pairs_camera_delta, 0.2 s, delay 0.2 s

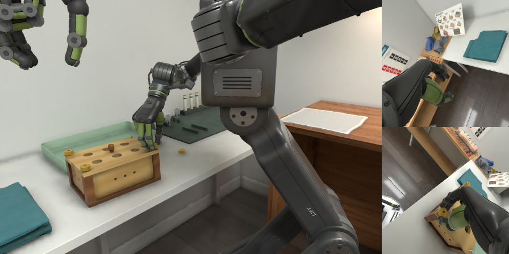R -113 49 845, 3 95 31, -48 29 -83, 21, tips 15 28 124, 24 64 126, 6 64 126, -10 42 56, -22 42 51. L -163 -83 321, 2 95 31, 99 -6 10, 34, tips 15 -22 124, 23 -71 125, 7 -71 125, -10 -41 66, -21 -39 60. Base. Camera 1192, -3 -95 -31

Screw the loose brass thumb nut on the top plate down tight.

R: position x=-1 y=-1 z=+1 rotation rx=-1.2 ry=-39.8 rz=-13.4 grip=+11 thumb thumb_x=+0 thumb_y=-4 thumb_z=+0 index index_x=+0 index_y=+7 index_z=+0 middle middle_x=+0 middle_y=+6 middle_z=+0 ring ring_x=+0 ring_y=-1 ring_z=+6 little little_x=+1 little_y=-3 little_z=+5 | L: position x=+0 y=+0 z=+0 thumb thumb_x=+0 thumb_y=+0 thumb_z=+0 index index_x=+0 index_y=+0 index_z=+0 ring ring_x=+0 ring_y=+0 ring_z=+0 little little_x=+0 little_y=+0 little_z=+0 | base forward=+0 left=+0 turn_left=+0.0
